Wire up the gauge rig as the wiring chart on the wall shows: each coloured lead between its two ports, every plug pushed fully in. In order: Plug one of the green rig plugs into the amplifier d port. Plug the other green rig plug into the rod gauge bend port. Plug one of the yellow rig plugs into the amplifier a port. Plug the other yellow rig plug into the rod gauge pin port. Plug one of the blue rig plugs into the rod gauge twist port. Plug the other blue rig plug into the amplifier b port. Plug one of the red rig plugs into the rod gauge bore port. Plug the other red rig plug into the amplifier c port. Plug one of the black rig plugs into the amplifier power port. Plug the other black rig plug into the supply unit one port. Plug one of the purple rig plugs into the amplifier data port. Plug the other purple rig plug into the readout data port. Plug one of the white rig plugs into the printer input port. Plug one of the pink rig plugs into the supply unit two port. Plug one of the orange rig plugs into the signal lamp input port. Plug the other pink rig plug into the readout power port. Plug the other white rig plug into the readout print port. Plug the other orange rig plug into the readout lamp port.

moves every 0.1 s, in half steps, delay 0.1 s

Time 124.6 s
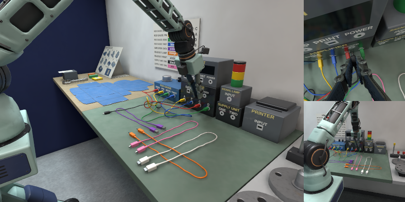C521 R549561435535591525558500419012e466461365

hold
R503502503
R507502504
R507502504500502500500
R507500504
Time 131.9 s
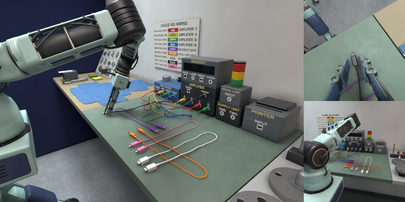C521 R445585450460591486467500594028e481494377

R500500500500500500472
hold
hold
hold
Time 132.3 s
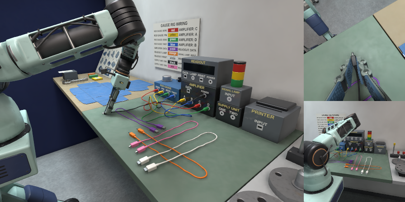C521 R445585450460591486467500594012e481494377

hold
R500498500
R500484500
R500468500
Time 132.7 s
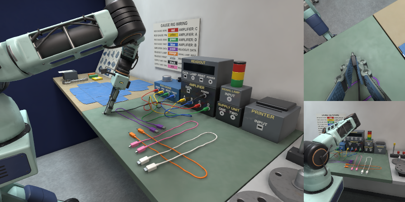C521 R445583450460591486467500594012e481493377

R500464500
R500466500
R500480500
hold
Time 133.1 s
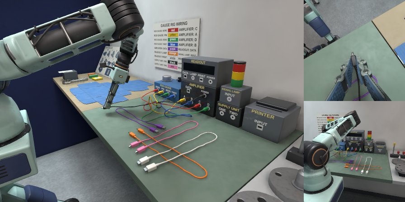C521 R445577450460591486467500594012e480489376

hold
R508486497500508500500
R521470492500520500500
R537450488500534500500
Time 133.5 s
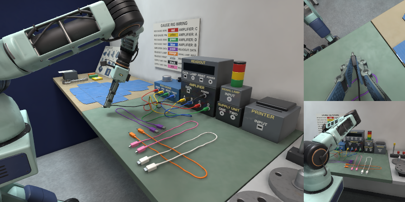C521 R447573450460591489474500597012e480487373

R549440483499544501500
R565440476499554501500
R580450471499560501500e497464414
R590464467500564500500e495472412
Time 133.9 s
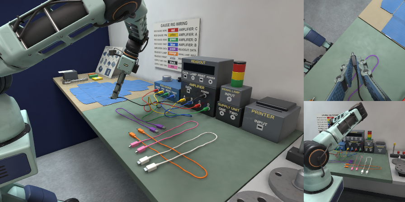C521 R459562445458591503507500600012e480480361

R594476465500564500500
R597482465499564501500
R600482465499566501500
R601482464500566500500
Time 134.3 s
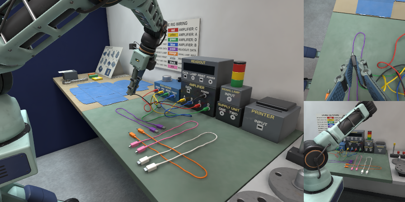C521 R482556437465590524559501581012e476472340

R600482462500566500500
R598482464500568500500
R598484464499568499500
R600490465499568499500
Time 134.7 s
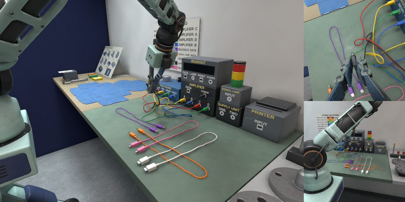C521 R504552428481590539591501542012e470466331

R601496467500568500500
R603508465500568500500e486484495
R600520465499568499500e489486506
R594528468499566499500e493488519
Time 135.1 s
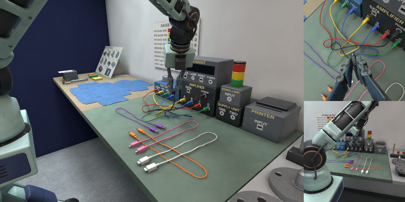C521 R526554421503590543600501491012e467462330

R594528471499566499500e496490530
R594528471500566497500
R593532473499564499500
R586540480499560499500
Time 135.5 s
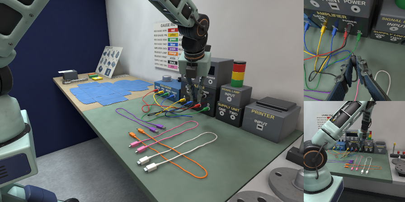C521 R544559415521590538587501450012e468462335

R579548490497554497500
R561554503497540497500
R541556515499526499500
R524548515499516499500
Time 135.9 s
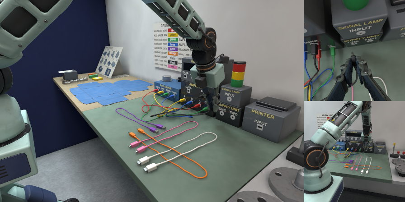C521 R560571414533590528563501422012e473467350

R514534514499508499500
R506518508499504499500
hold
R499502501
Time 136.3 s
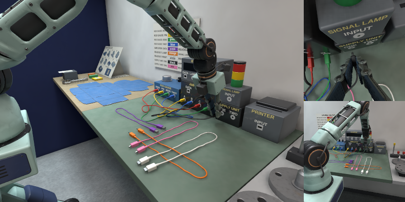C521 R563575415535590526559500419012e475470354

hold
hold
hold
hold
